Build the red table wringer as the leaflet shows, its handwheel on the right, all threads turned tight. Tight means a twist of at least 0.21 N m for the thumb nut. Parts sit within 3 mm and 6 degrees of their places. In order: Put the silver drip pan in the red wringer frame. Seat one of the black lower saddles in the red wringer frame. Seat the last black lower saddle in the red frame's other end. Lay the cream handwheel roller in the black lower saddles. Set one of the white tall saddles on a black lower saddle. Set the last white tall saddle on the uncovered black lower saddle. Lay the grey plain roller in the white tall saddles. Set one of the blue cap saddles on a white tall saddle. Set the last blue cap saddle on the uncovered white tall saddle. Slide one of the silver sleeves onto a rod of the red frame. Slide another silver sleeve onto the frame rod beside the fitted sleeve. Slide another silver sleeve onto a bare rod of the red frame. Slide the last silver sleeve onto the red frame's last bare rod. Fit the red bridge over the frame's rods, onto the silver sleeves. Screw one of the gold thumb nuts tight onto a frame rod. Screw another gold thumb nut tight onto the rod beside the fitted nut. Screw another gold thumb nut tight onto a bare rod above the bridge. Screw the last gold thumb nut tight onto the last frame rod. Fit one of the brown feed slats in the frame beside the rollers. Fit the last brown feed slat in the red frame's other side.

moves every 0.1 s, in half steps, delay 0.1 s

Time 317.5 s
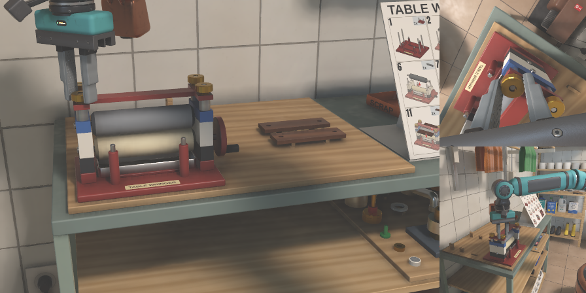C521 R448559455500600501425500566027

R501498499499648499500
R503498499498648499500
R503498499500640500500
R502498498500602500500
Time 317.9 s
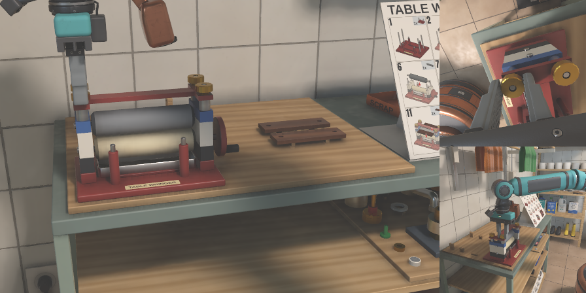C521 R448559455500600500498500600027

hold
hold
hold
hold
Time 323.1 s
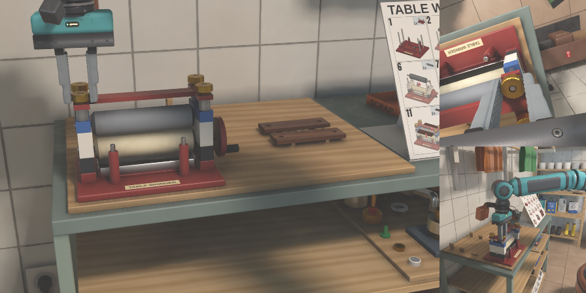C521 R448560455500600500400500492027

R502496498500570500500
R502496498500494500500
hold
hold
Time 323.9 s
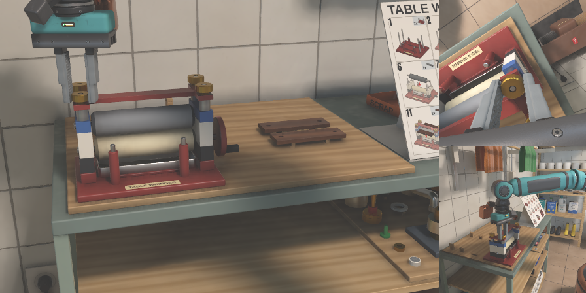C521 R448560455500600500400500504027

R502496500500534500500
R502496500500538500500
R502496500500540500500
R502496498500540500500
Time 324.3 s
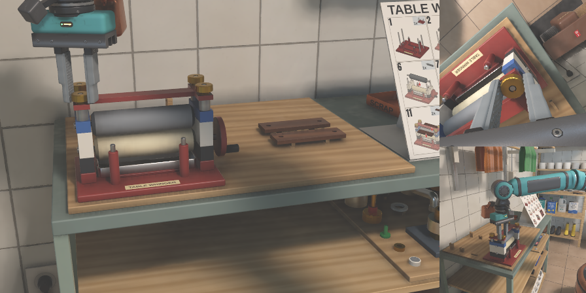C521 R448560455500600500402500521027

R501496498500540500500
R501496498500536500500
R502496499500526500500
hold
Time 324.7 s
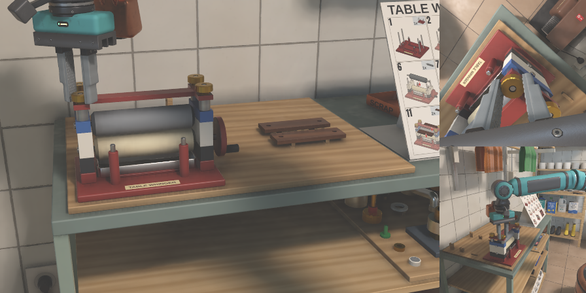C521 R448560455500600500409500541025

hold
hold
hold
R502496499500514500500
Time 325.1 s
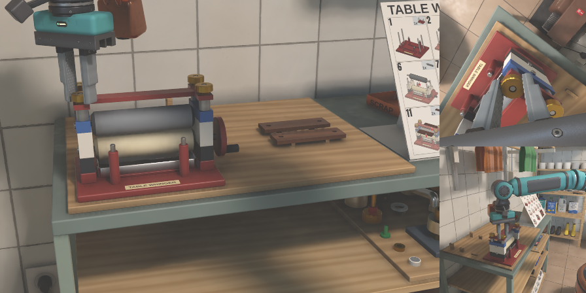C521 R448560455500600500410500545025

R502496499500526500500
R502496499500532500500
R502496499500532500500
R502496499500524500500
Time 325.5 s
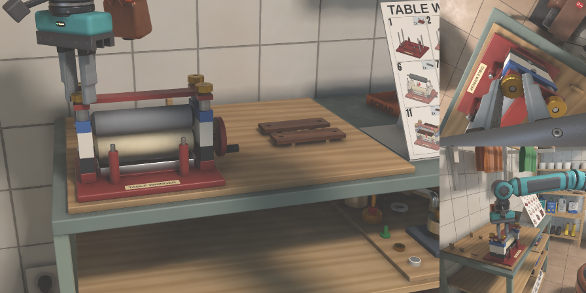C521 R448560455500600500417501556025

hold
hold
hold
hold
R502496499501504502510
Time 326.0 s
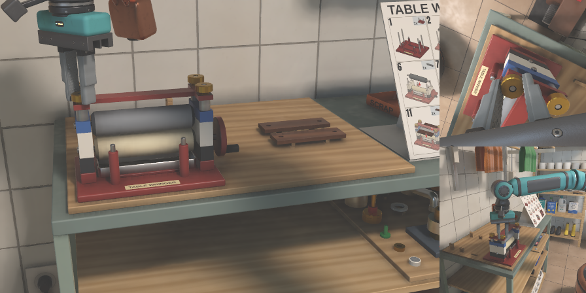C521 R448560455500600500420501560025

R502496499501504502509
hold
R504498499500502500500
R504494499
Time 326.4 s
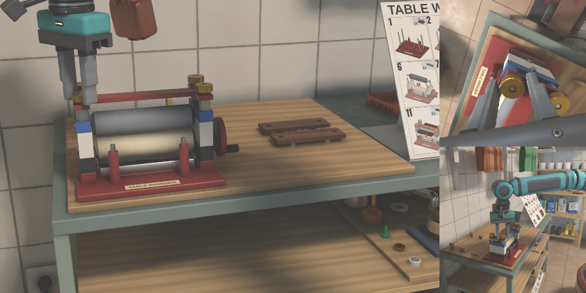C521 R447560455500600500421500561034

R506472501500498500500
R511448504500494500500
R525434513501480502500
R544438524502466503500
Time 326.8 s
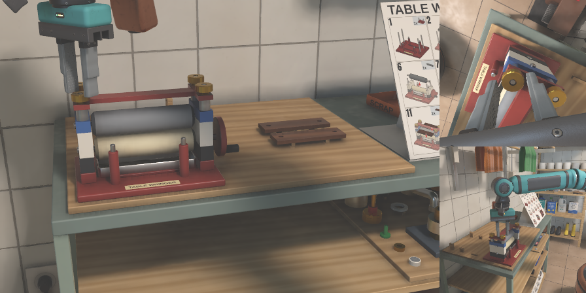C521 R449554456500600500419500559034

R558454532502456503500
R563468535502450503515
R564480537502450503500
R565486536503448505500
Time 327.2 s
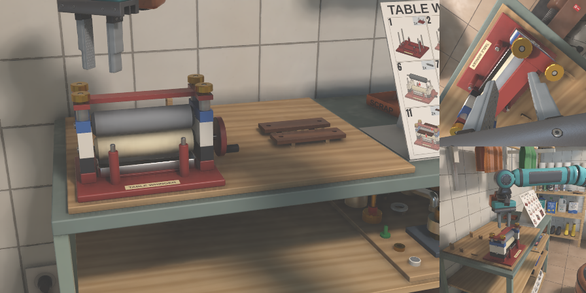C521 R458548462498600501407498536049

R565490535502448506500
R565492537502448506500
R566496537501448506500
R566500537501450504500
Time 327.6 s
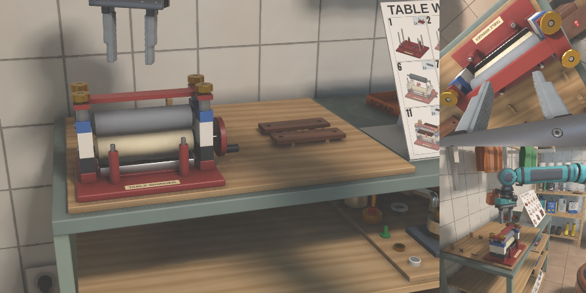C521 R468547468495600500400495507049

R565502535500450504500
R566502534500450504500
R566506535500448506500
R566506536499448506500
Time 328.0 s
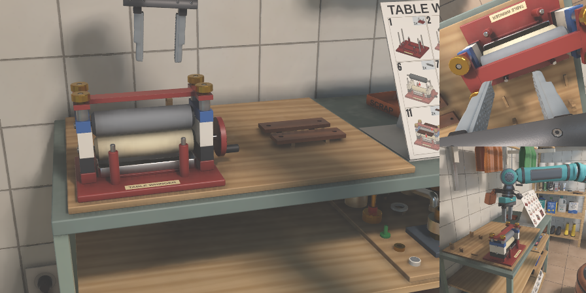C521 R478548473493600498403492479049

R566506535499448506500
R566508536499448504500
R566510536499450504500
R565512535498450504500
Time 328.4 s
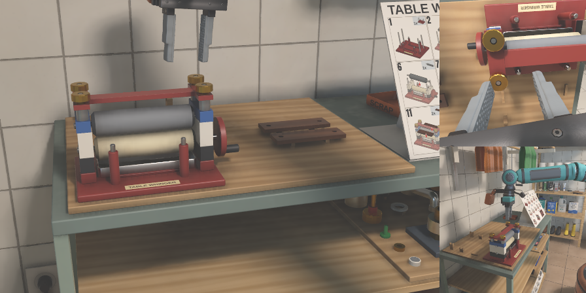C521 R488550479491599495413489451049

R566514534498450503500
R566514534498448503500
R567516534498448503500
R567518536496448504500
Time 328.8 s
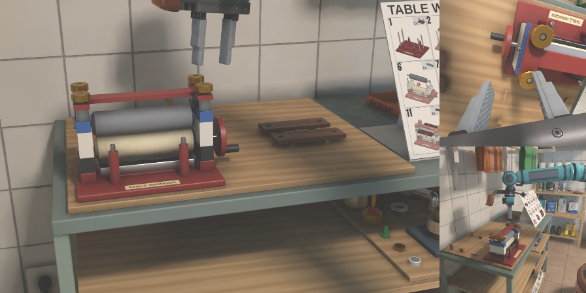C521 R498553485491599491431487429049

R567518535496448504500
R568520534495448504500
R567522535497450502500
R569524535497450502500
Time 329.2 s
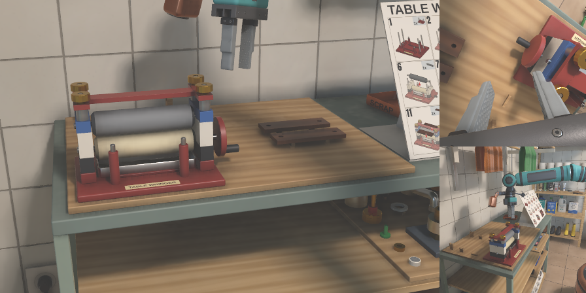C521 R509556491492599486455484412049

R568526535496450502500
R569528533496448500500
R569532535496448499500
R568536536496448499500
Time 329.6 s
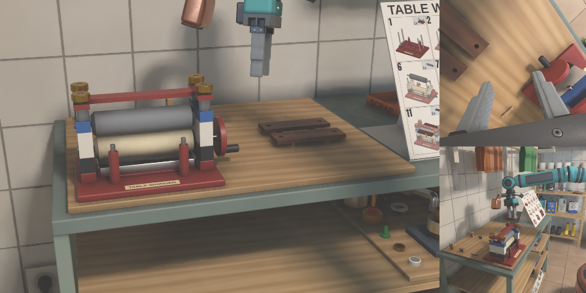C521 R520561497496598482481482403049

R568540536494448501500
R568548534494448501500
R570560535496450500500
R565570532496452500500
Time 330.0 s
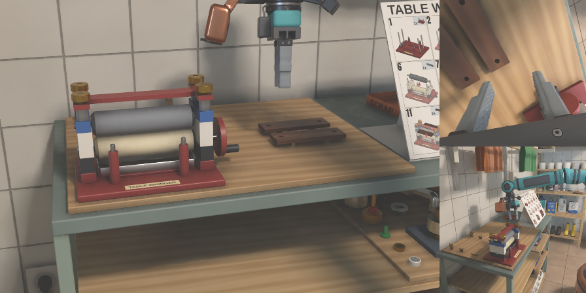C521 R530569502501598479510479403049

R552574525498462498500
R536570516498474498500
R517548508
R508524502
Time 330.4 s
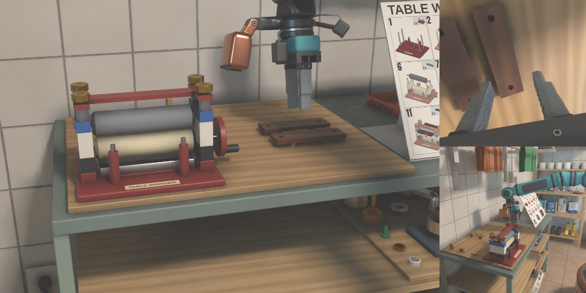C521 R537581506506597478527478406049

hold
hold
hold
R502510501500502500500
R502524501
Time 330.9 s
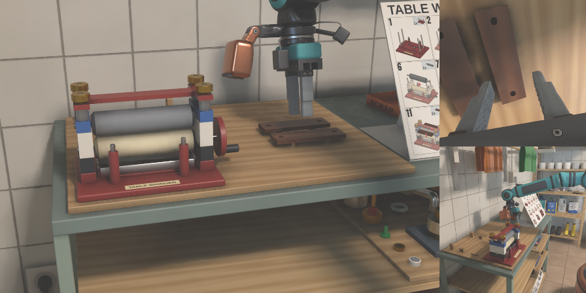C521 R537582506506597478527478406049

R501540498
R501548498
R501546496
R502540499
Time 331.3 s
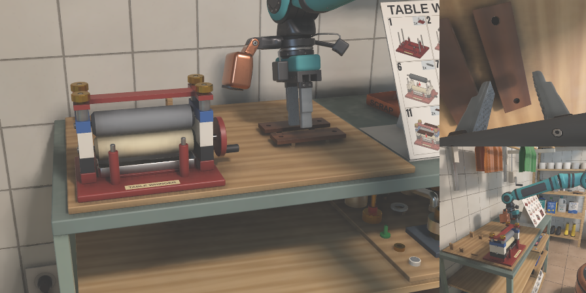C521 R537589506506597478526477406049

R502526499
hold
R501506498
hold
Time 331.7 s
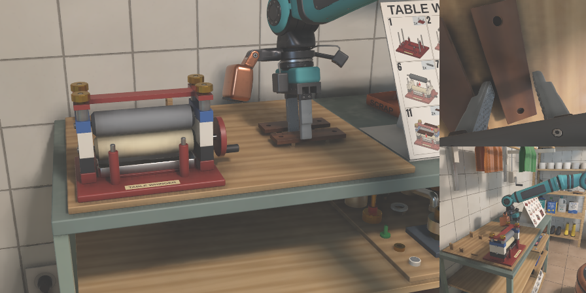C521 R537593506506597478526477406049

hold
R500498500500500500490
hold
hold
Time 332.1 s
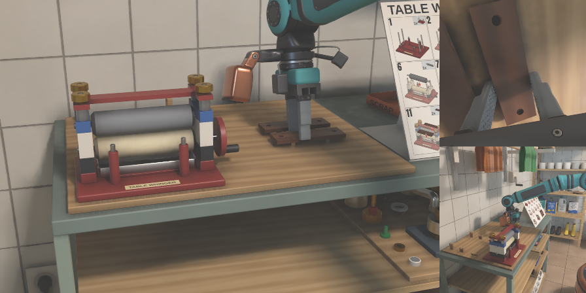C521 R537593506506597478526477406042

hold
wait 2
R502470499
R499440496
R491402487
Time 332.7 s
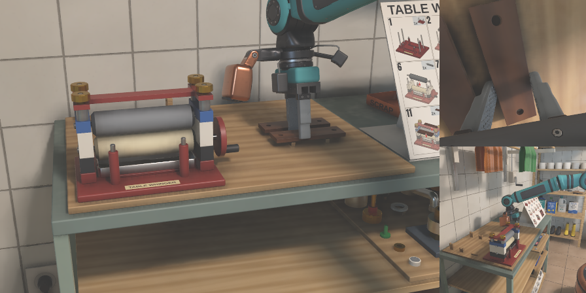C521 R537590506506597478526477406042

R478380475
R457372461
R438376447
R420392436
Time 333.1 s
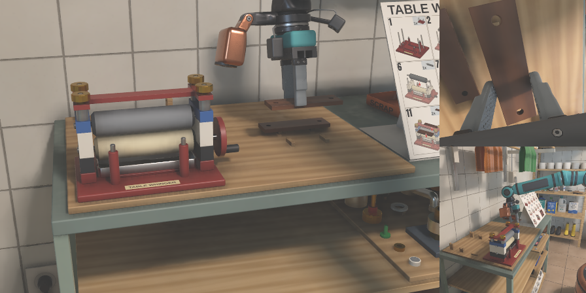C521 R531571501506597478526478406042

R407404430
R395416431
R384426432
R376436438
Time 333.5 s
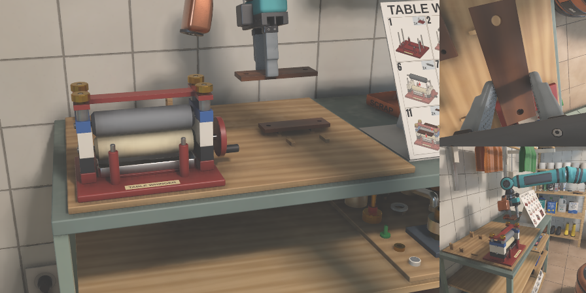C521 R515557490506597478526478406042

R370444445
R365452454
R361458463
R356468474
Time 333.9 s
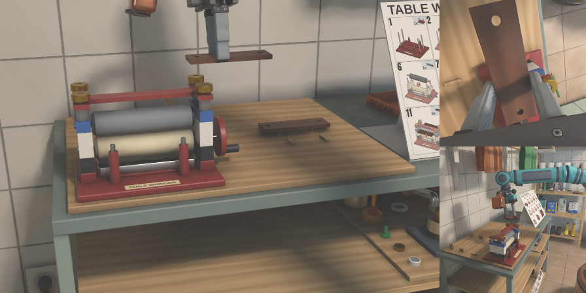C521 R494549483506597479526478406042

R353474482
R352486494
R358504502
R393546505
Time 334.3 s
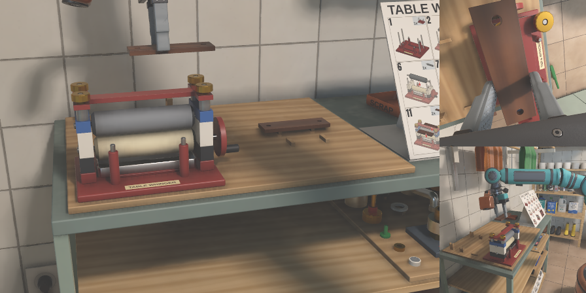C521 R470546481506597478526477406042

R431588503499498502500
R470622502
R490632499
R500616492
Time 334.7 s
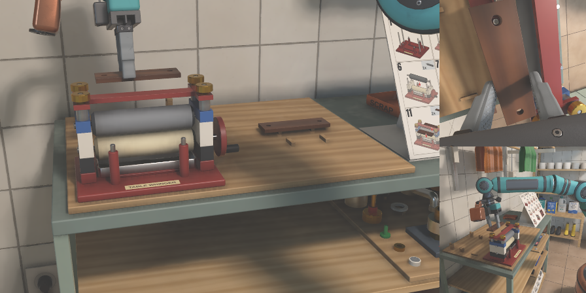C521 R461563482506597478527477407042

R506590485500500500500
R506552485
hold
hold
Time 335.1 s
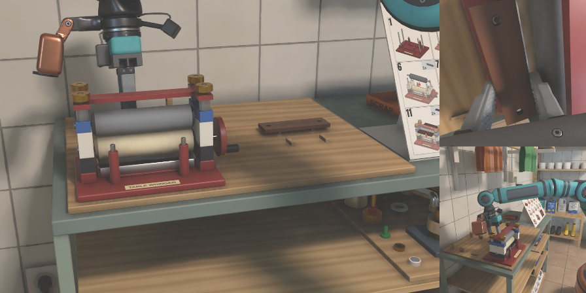C521 R461575480506597478527477407042

hold
R502498499
hold
R502500499
R502504499
R502508501
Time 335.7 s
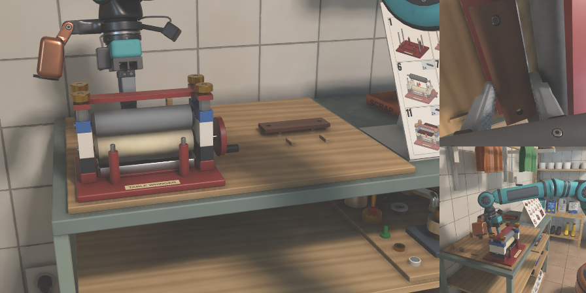C521 R461576480506597478527477407042

R502510501
R502510501
R502510499
R502508499
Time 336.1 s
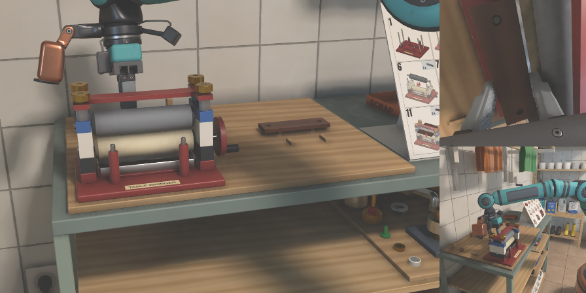C521 R461578480506597478527477407042

hold
hold
hold
R502498499500500500507
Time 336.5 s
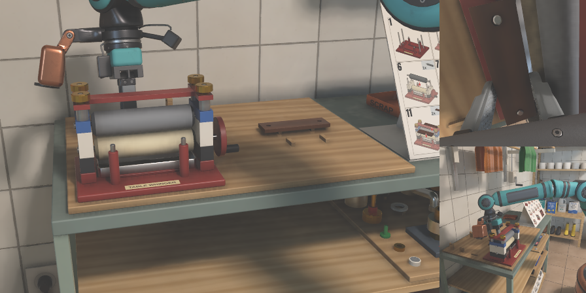C521 R461579480506597478527477407042

hold
hold
hold
R500492500
R499470504
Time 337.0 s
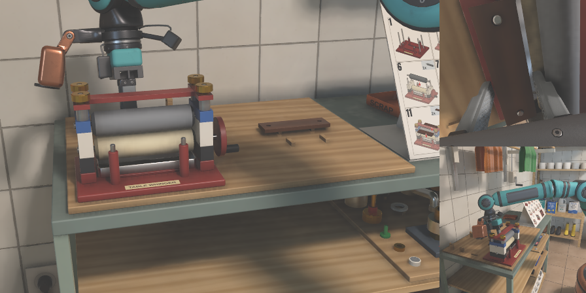C521 R461579480507597478527477407049

R501442511
R512406516502500501500
R527382522506500502500
R555382533510500503500
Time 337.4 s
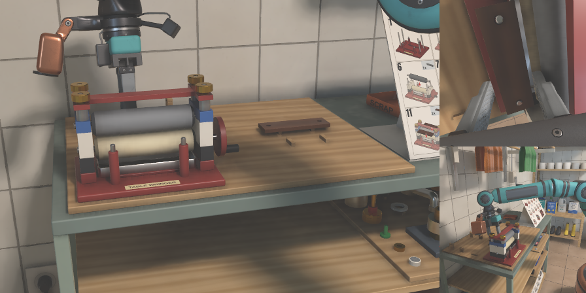C521 R461570482506597478527477406049

R585400545515502504500
R610430559519502506500
R624456567521502506500
R631482572523500507500
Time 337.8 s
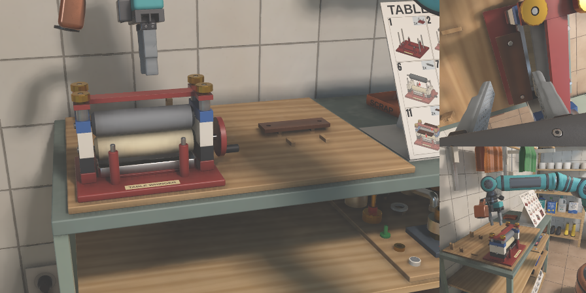C521 R474555489504599486527486405049

R633500575523500506500
R635516575523500506500
R633526573525500507500
R632538570525500507500
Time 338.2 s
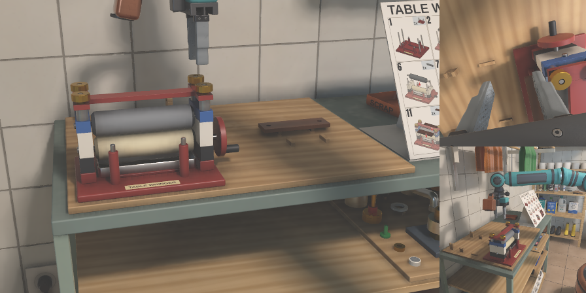C521 R495555501500600498527498404049

R628546569523500506500
R624556568524500505500
R620566567522500504500
R614578561522500504500
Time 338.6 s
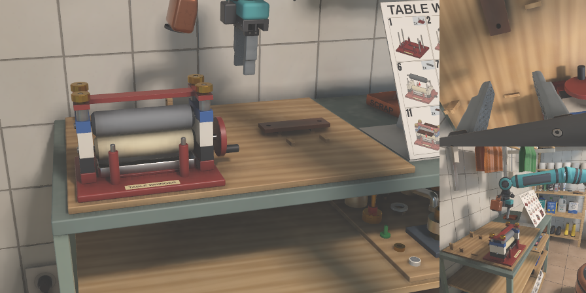C521 R515563513496599511527511404049

R601588553519500505500
R574588539513500504500
R549576526510500503500
R524550511
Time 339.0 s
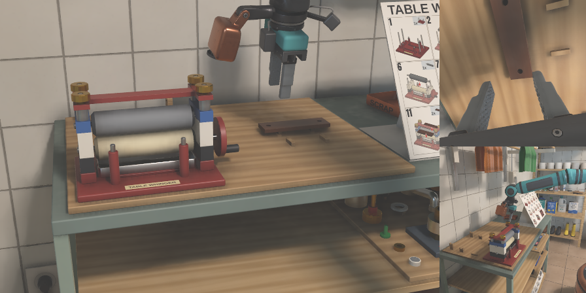C521 R530577521494598520526521406049

R512526503
hold
hold
hold
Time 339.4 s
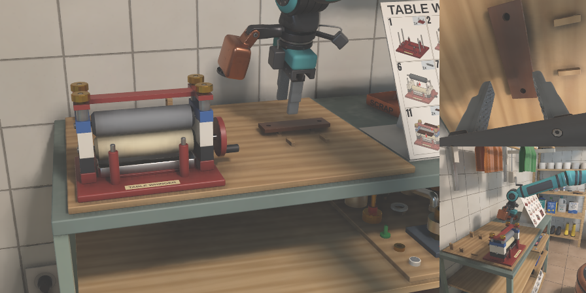C521 R532582522493597522526522406049

hold
hold
hold
R498498499
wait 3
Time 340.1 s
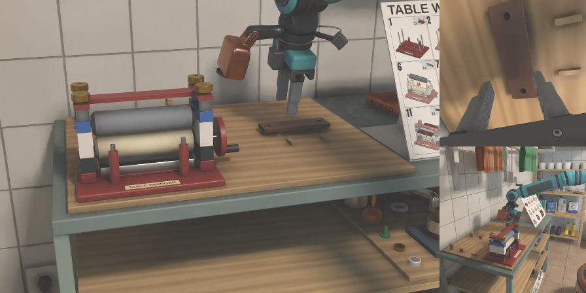C521 R532582522494597522526522406049

hold
R502510499500502500500
R503524497
R503538497
R502546499
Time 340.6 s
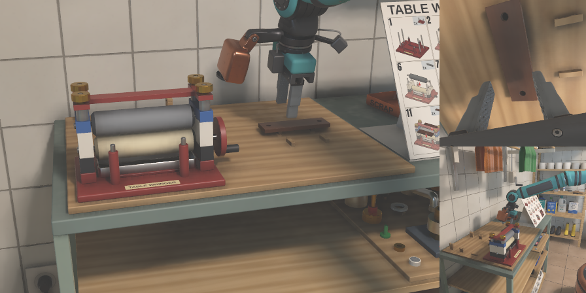C521 R532585522494597522526522406049

R501544498
R501540498
R501526498
R502514499
